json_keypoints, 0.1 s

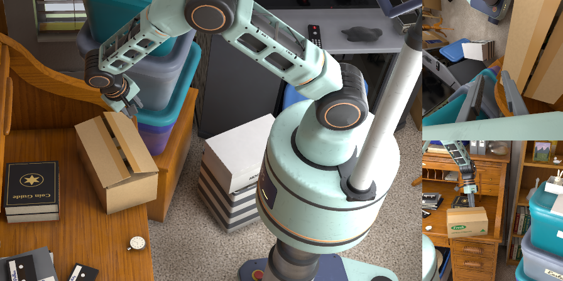R 496 -211 214, -41 -20 -89, 73 52 -45, 30. Camera 619 1094 1580, -17 -65 -74, -98 15 10
{"arm": {"points": [545.0, -187.4, 321.1, 477.4, -223.7, 225.6, 513.6, -198.0, 203.1]}}

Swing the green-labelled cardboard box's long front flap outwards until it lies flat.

{"arm": {"points": [596.4, -156.9, 286.4, 517.5, -186.8, 197.5, 556.3, -169.9, 171.3]}}
